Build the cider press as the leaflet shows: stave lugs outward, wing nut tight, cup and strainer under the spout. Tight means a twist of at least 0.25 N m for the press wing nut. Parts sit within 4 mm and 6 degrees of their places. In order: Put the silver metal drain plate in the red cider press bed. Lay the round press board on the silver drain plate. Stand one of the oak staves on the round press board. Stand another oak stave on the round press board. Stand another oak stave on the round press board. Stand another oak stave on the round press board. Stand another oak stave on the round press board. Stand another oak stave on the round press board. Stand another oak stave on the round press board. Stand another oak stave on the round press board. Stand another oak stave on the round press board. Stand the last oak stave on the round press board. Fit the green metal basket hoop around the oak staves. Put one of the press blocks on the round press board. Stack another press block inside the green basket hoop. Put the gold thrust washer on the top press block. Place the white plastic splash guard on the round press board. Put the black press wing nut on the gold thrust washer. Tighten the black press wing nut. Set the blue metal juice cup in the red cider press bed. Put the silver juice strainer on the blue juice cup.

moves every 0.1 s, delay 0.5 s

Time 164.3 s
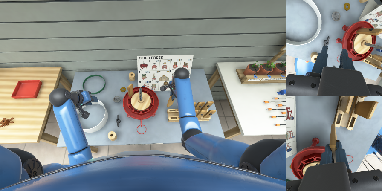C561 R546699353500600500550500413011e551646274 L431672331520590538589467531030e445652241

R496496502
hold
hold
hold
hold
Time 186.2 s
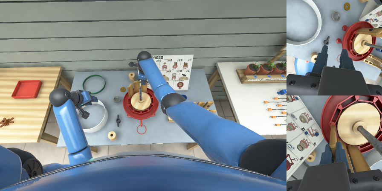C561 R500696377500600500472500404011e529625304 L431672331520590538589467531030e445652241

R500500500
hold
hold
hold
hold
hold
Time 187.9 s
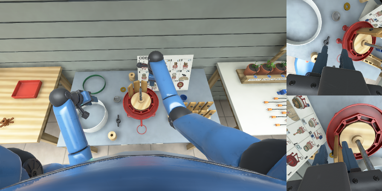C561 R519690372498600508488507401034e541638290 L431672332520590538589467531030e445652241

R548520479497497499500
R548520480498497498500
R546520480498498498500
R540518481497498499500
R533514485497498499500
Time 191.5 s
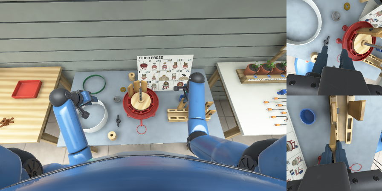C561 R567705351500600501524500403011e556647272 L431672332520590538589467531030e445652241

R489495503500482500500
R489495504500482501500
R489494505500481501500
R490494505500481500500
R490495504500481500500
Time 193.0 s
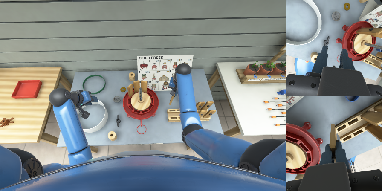C561 R547696358500600500597500476011e551645279 L431672331520590538589467531030e445652241

R478491508500481500500
R476490508500481501500
R473489509500481501500
R470489509500481500500
R467488510500482500500
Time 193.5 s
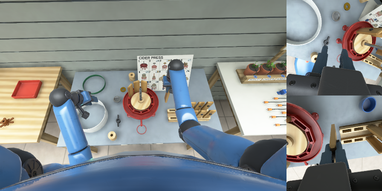C561 R538693362500600500599500512011e548643283 L431672331520590538589467531030e445652241

R465489511500482500500
R469496510500485500500
R476504508500489500500
R487504504
R496501501501499501500
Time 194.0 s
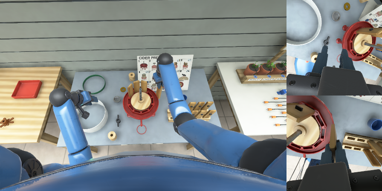C561 R522687367500600500588500547011e541638290 L431672331520590538589467531030e445652241

hold
hold
R500508500
R500517500500499499500
R500520499
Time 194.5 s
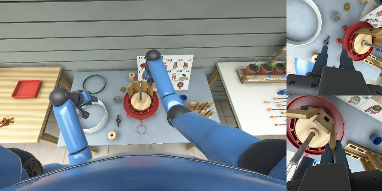C561 R511687370500600500579500561011e536634294 L431672331520590538589467531030e445652240

R500518500
R501512500
hold
hold
hold
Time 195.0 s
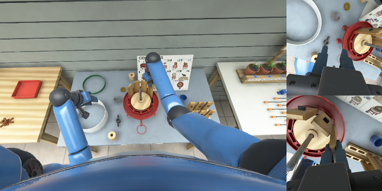C561 R511693370500600500579500562011e536635294 L431672331520590538589467531030e445652241

R500499500500500500519
hold
hold
hold
hold
hold
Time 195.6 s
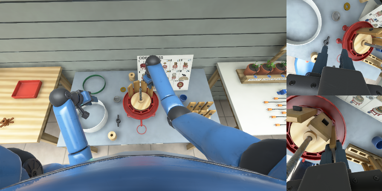C561 R512696370500600500579500562011e536635294 L431672332520590538589467531030e445652241

hold
hold
hold
hold
R500486499
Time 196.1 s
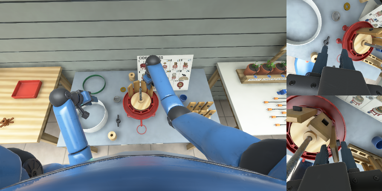C561 R511696370500600500579500562030e536635294 L431672331520590538589467531030e445652241

R502474497500499500504
R513475487500494500500
R527485475500489500500
R537496469500485500500
R542504468499483500500
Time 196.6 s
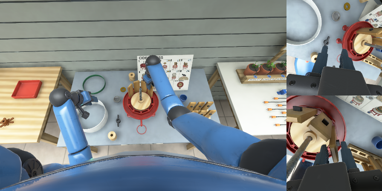C561 R512696370500600500579500562030e536635294 L431672331520590538589467531030e445652241

R544511471499483499500
R545515476500483499500
R546517479500484500500
R546518481499484500500
R546518482500484499500
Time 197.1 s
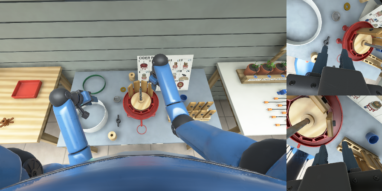C561 R524687360500600501566500575034e544643281 L431672331520590538589467531030e445652241

R547519482500484499500
R547519483500484499500
R547519484500484499500
R546520485500484500500
R545520486500484500500
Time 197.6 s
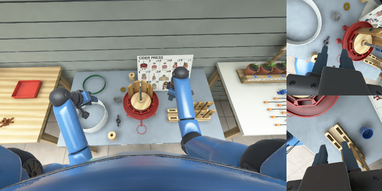C561 R546694348499600500543500590034e551648270 L431672331520590538589467531030e445652241

R541518487500486499500
R534515490500489499500
R519508494500494499500
R506502498500498499500
hold
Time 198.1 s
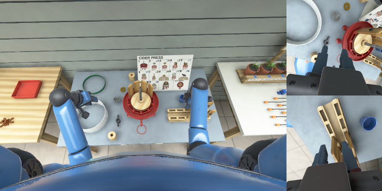C561 R574706339499600500510500599034e557650261 L431672332520590538589467531030e445652241

hold
hold
R499509500
R499519500
R499523500
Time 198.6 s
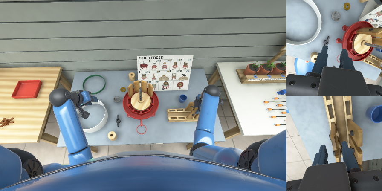C561 R586711335500600500497500600034e558650260 L431672331520590538589467531030e445652241

R499521500
R499512500
R500503500
hold
R500500499500499500466
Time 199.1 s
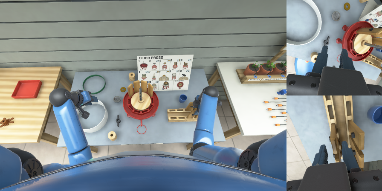C561 R586716335500600500497500600034e559650260 L431672331520590538589467531030e445652241

hold
R500500500
hold
hold
hold
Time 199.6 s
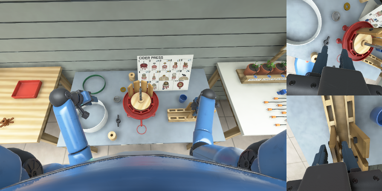C561 R585721335500600500496500600034e559650261 L431672331520590538589467531030e445652241

hold
hold
hold
hold
R500485500
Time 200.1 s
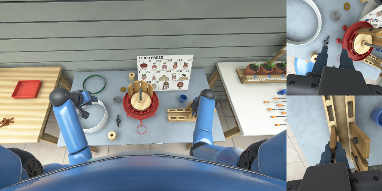C561 R585721335500600500496500600011e559650261 L431672331520590538589467531030e445652241

R499471500
R493464502500496500500
R486464504500491500500
R479474507500487500500
R474485509500483501500
R472490510500481501500
R472490510500482500500
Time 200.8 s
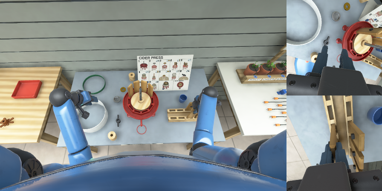C561 R585713335500600500495500600011e558650260 L431672331520590538589467531030e445652241

R471490510500482500500
R471490509500481501500
R471490509500481501500
R472490509500482500500
R472490509500482500500
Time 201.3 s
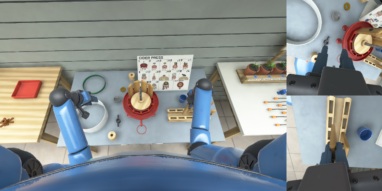C561 R571702340500600500464500593011e556650261 L431672331520590538589467531030e445652241

R471490509500482500500
R471490510500482500500
R472490509500481501500
R472490509500481501500
R472490509500482500500
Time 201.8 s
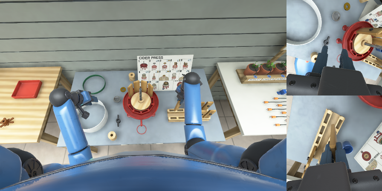C561 R556697344500600500436500577011e554649265 L431672331520590538589467531030e445652241

R471490509500482500500
R471490509500482501500
R472490510500482501500
R472490510500481500500
R471490509500481500500
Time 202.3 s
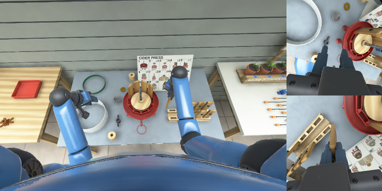C561 R539691350500600500412500547011e549647272 L431672331520590538589467531030e445652241

R472491508500482500500
R478499507500486500500
R484506505500490501500
R492506503500495501500
hold
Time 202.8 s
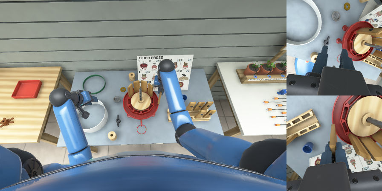C561 R523686355500600500401500513011e543644280 L431672331520590538589467531030e445652241

R500500500501500500500
hold
R500501499
R500508499
R500516499
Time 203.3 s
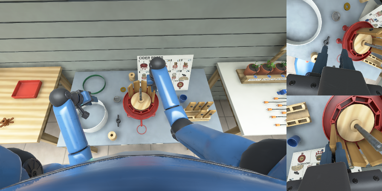C561 R516687358500600499400500497011e540642283 L431672331520590538589467531030e445652241

R500520499
R500519500
R501511500
hold
R500500499
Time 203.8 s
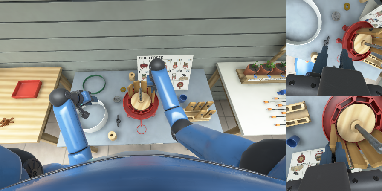C561 R516691358500600500400500497011e540642282 L431672331520590538589467531030e445652241

hold
hold
hold
R500499500500500500519
hold
hold
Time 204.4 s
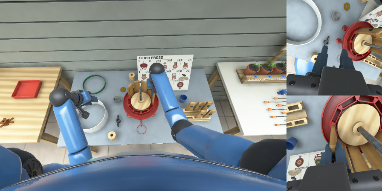C561 R516696358500600500400500497011e541643282 L431672331520590538589467531030e445652241

hold
hold
hold
hold
hold
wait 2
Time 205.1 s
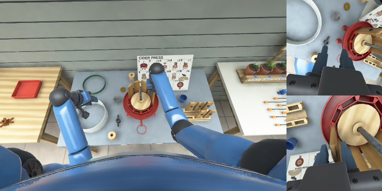C561 R516696358500600500400500497030e541643282 L431672331520590538589467531030e445652241

hold
hold
hold
R500485499
R501472499500501500504
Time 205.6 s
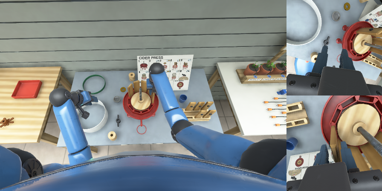C561 R516696358500600500400500497030e541643282 L431672331520590538589467531030e445652241

R507475500500507500500
R513485499500514500500
R516494498500518500500
R518500498499519500500
R518502498499519500500
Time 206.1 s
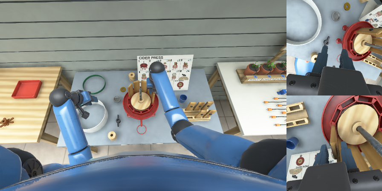C561 R516690357500600501400500497030e540642282 L431672331520590538589467531030e445652241

R518502498500519499500
R519504498500519499500
R521505497500519500500
R523506497500519500500
R526508497500519500500
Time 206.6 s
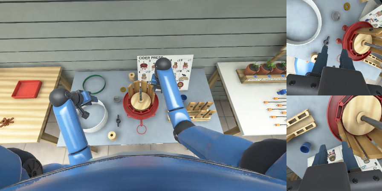C561 R524687357500600500404500529034e544643281 L431672331520590538589467531030e445652241

R529510497500519500500
R531512496500519500500
R533513496500519499500
R534514496500519499500
R535515496500519500500
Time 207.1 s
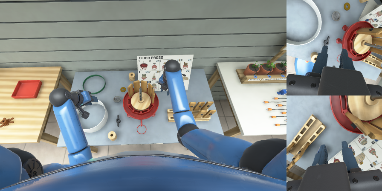C561 R537690355500600500421500561034e548645278 L431672331520590538589467531030e445652241

R536516496500519500500
R538516497500519499500
R539517496500519499500
R540518496501519500500
R540518496501519500500
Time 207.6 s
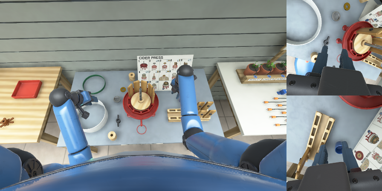C561 R555697353500600500449500586034e553646274 L431672331520590538589467531030e445652241

R538517496500517499500
R532514496500514499500
R518508498500508500500
R506502499
hold
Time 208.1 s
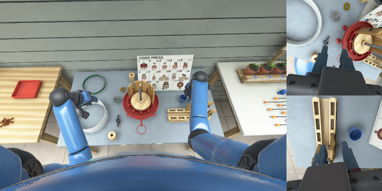C561 R574706351500600500479500598034e558647273 L431672331520590538589467531030e445652241

R499500499500500499500
R499500500
hold
R500501500
R500510500
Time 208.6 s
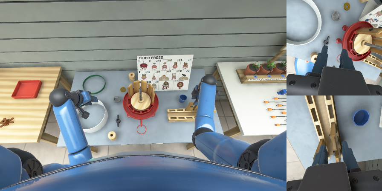C561 R585711350500600500496500600034e562646274 L431672331520590538589467531030e445652241

R499518500
R499521500
R499520500
R500512500
R500504500
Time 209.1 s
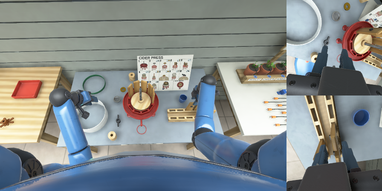C561 R585713350500600500496500600034e562646275 L431672331520590538589467531030e445652241

hold
R500499500501500500466
hold
hold
hold
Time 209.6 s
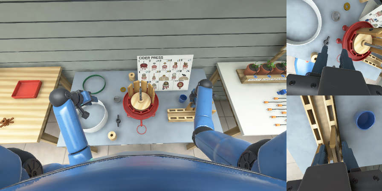C561 R585721350500600500496500600034e562645276 L431672331520590538589467531030e445652241

hold
hold
hold
hold
R500486500
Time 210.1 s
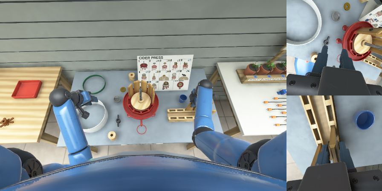C561 R585721351500600500496500600012e562645275 L431672331520590538589467531030e445652241

R498471499
R490462498500504501500
R479461495500509501500
R467468493500513500500
R458477491500517500500
R454481490500519501500
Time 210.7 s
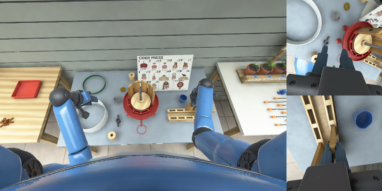C561 R585715350500600501496499600011e562646274 L431672331520590538589467531030e445652240

R453482490500519501500
R452483491500519501500
R452483491500519501500
R451484492500519501500
R450486494500519501500
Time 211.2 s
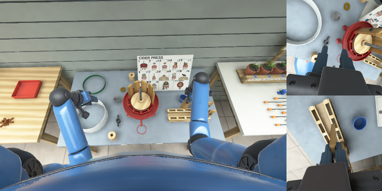C561 R567699347500600502522498597011e556649267 L431672331520590538589467531030e445652241

R449487495500519501500
R448488497500519501500
R447489498500519501500
R447490499499519501500
R446492500499518501500
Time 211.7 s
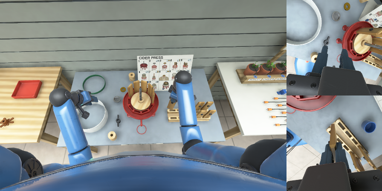C561 R543691343500600502552498585011e551649264 L431672332520590538589467531030e445652241

R446493503499518501500
R448494505499519501500
R449495508499519501500
R452497512500519501500
R457498515500519500500
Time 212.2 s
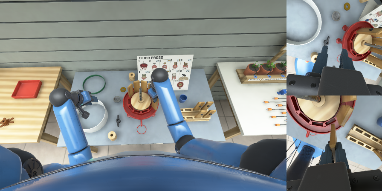C561 R512684341501600502581499559011e542647270 L431672331520590538589467531030e445652241

R462499520500519500500
R467502524500518501500
R476509522500514501500
R486514517501510501500
R494510509501505501500
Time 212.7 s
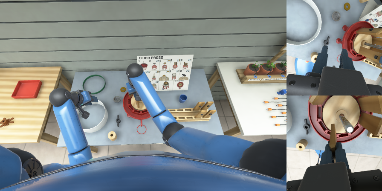C561 R485683346501600500596499526011e528640281 L431672331520590538589467531030e445652241

hold
R501500500500500500500
hold
hold
R500508501
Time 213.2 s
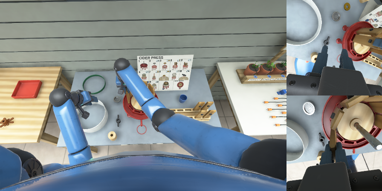C561 R474687356500600500600500504011e520631290 L431672331520590538589467531030e445652240

R500517501
R500521501
R500519500
R500511500
hold
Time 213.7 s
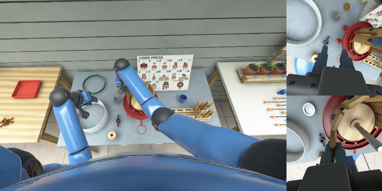C561 R474689356500600500600500504011e520631291 L431672331520590538589467531030e445652241

hold
R500500500501500500519
hold
hold
hold
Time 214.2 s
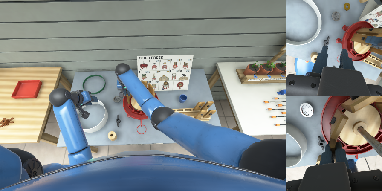C561 R474696356500600500600500504011e519631291 L431672331520590538589467531030e445652241

hold
hold
hold
hold
hold
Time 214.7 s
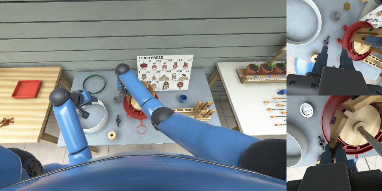C561 R474696356500600500600500504026e520631291 L431672331520590538589467531030e445652241

hold
R500485500
R502472498500499500504
R515474489502495501500
R530483478503490502500
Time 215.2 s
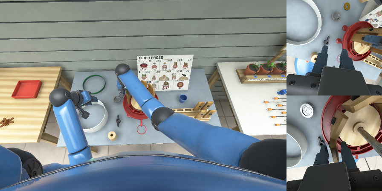C561 R474696356500600500600500504030e520631291 L431672331520590538589467531030e445652241

R540491472504486502500
R544496470505485501500
R547502474504484500500
R549506479503482500500
R551509484502481499500
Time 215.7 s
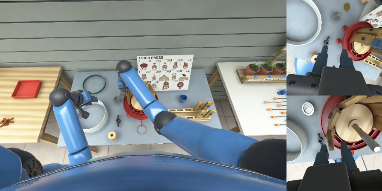C561 R480686352498600503599501511034e526638284 L431673331521590538589467531030e445652240

R551510488501482498500
R552511492501482498500
R553512493501482497500
R553512494500482497500
R553513496499481497500
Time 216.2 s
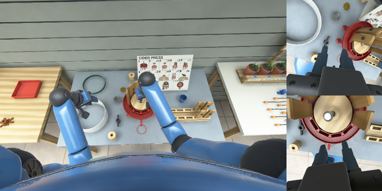C561 R506687340495599510591501542034e543649264 L431672332520590538589467531030e445652241

R552514497499481497500
R552514498500482497500
R552514499499482497500
R552514499499482497500
R553514500499482497500
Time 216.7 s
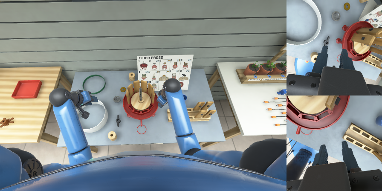C561 R534693336495600508571498571034e551651254 L431672332520590538589467531030e445652241

R553514500499482497500
R553514500498481497500
R553514501498481497500
R553514501498482497500
R551514501498483498500
